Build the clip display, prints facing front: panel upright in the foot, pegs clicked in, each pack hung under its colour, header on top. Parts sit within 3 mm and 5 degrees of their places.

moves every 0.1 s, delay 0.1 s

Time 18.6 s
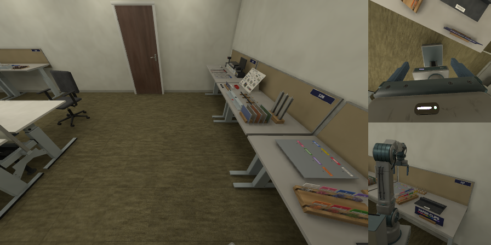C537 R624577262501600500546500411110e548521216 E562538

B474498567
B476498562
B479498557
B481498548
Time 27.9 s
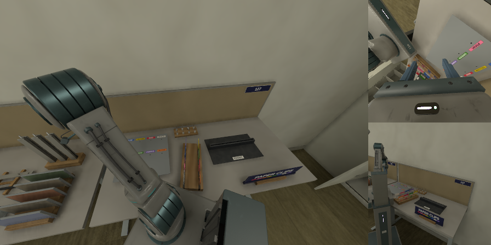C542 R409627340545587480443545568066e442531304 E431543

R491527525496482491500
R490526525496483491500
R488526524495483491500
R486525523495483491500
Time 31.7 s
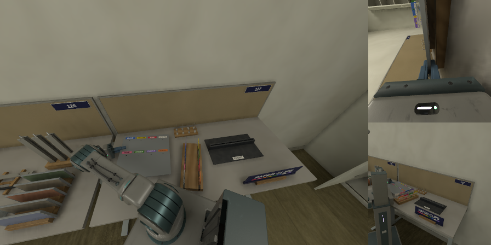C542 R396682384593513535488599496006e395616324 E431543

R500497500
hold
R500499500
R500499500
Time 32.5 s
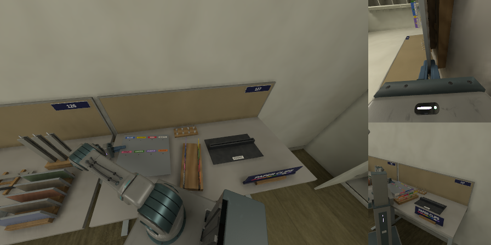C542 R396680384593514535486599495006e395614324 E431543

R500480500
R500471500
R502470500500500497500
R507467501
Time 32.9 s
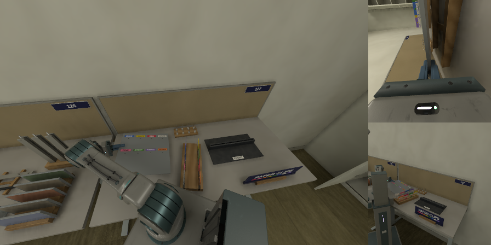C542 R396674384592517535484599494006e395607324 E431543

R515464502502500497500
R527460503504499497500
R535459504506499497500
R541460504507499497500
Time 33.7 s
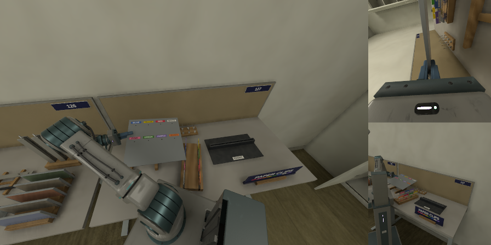C542 R420644387591508541487599509006e404572319 E431543

R548469504512499498500
R549471503513499498500
R549472503513499498500
R550473503513500499500
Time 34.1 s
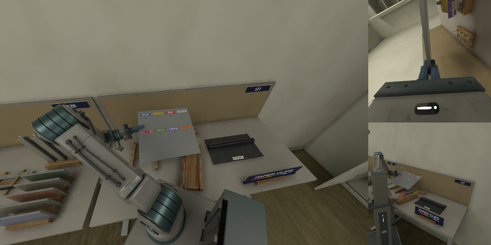C542 R440632388590501544486596526006e411559316 E431543

R551474503514500499500
R552476503515500499500
R552478503515500500500
R553479502515500500500
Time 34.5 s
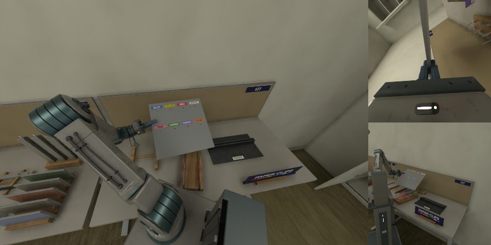C542 R462621389589493545484588544006e418551315 E431543

R553481502515500500500
R554483502515501501500
R554485503515501501500e516496515
R555487503516501501500
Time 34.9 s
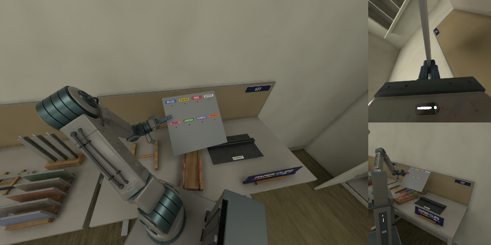C542 R481615389589488544481578560006e425546318 E431543

R556490502516501501500
R556492502516502502500
R556494502515503502500
R556497503515503502500
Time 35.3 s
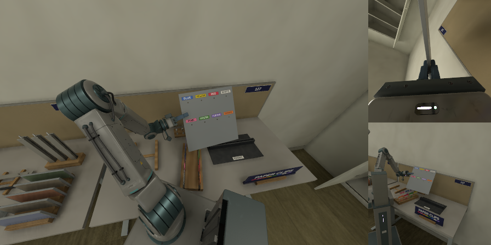C542 R508610390590482539478559578006e432546325 E431543

R556500504516503502500
R556504504516503502500
R556507503516503502500
R554510503517503503500
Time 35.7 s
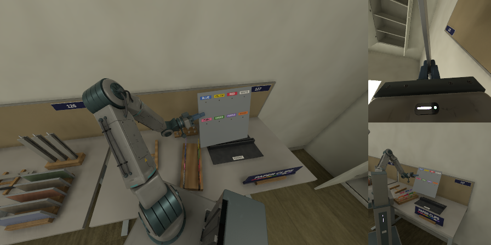C542 R531611391593480531478538590006e439550336 E431543

R551514503518504503500
R543518503517504502500
R532519503516503501500
R518516502512502500500
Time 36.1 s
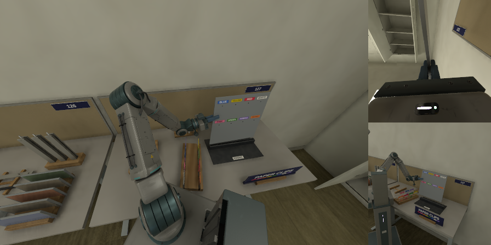C542 R550616391595480522481517597006e448559350 E431543

R508510501509501500500
R502504500
hold
R500499500501500497500
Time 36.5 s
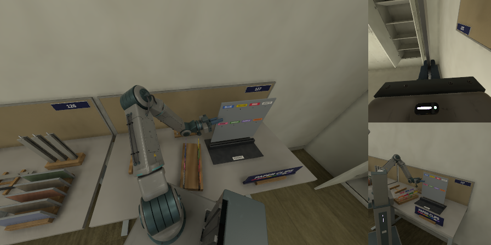C542 R558622391597480516484500599006e452565355 E431543

hold
hold
R499498500500500497500
hold
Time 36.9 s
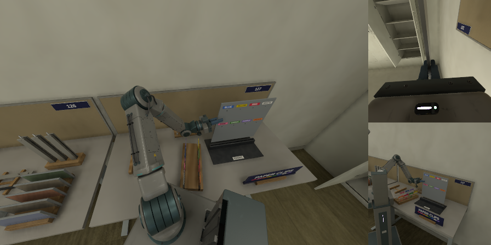C542 R558622391597479516484500599006e452565355 E431543

hold
hold
R500499499
R500500499
R499501498
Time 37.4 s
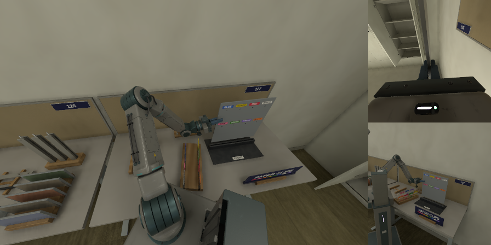C542 R557622391596479516484500599006e451566356 E431543

R497503497500501496500e501502503
R495506495e500507505
R495508495501501496500e495511506
R496508495501501496500e494512506
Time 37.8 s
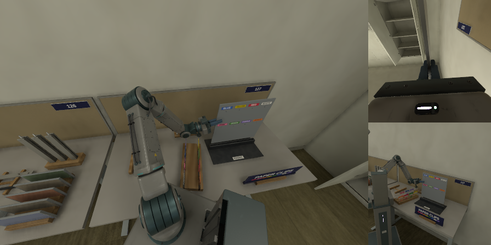C542 R557624391596477515484501599006e452567357 E431543

R497507497e495510505
R500508499e497509505
R499507500500500498500e497507504
R498505499e498508504
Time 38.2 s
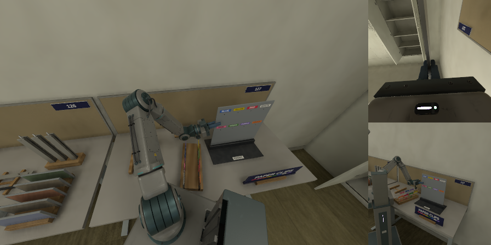C542 R555628389596476515485501599006e451571358 E431543

R498506499e498505503
R499505500500500500500e499502501
R501506500e499500501
R501508500500500501500e500502502
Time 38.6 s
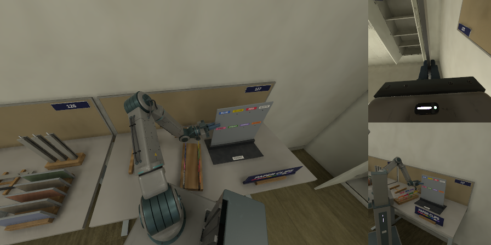C542 R555630389596474515485501599006e451574360 E431543

R502510500e500503503
R502511500e500505504
R501510500500500500500e499507504
R500508500e498506503
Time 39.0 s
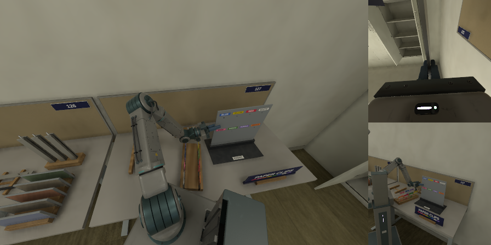C542 R556635389596476515485501599006e452576361 E431543

R499506500e498505502
R499504500e499504502
R499502500e499501501
Re498499499
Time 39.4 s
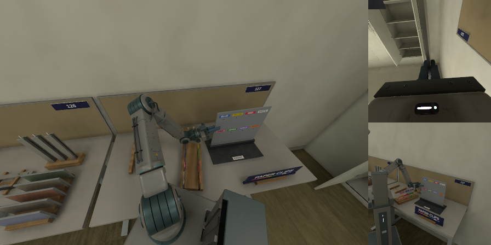C542 R556638389596476515485501599006e452579363 E431543

hold
hold
R499500499500500501510
R499500499500500501506
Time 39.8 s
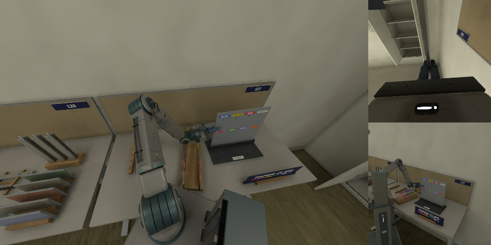C542 R556638389596477515485501599008e452579363 E431543

hold
hold
R500500500500500500518
hold
